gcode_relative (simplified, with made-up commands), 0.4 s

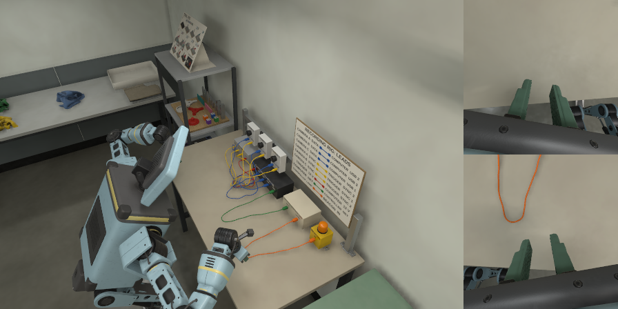R 421 -378 146, 36 9 -93, 24 -97 0, 29. L 385 373 145, 33 -9 -94, -26 -97 1, 29. Base. Camera 96 -1068 1310, 31 71 -63, 90 -43 -4

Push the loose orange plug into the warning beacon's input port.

T1 G91 G1 X-27.1 Y1.6 Z-1.4 A-0.1 B0.7 C0.8 S28.7
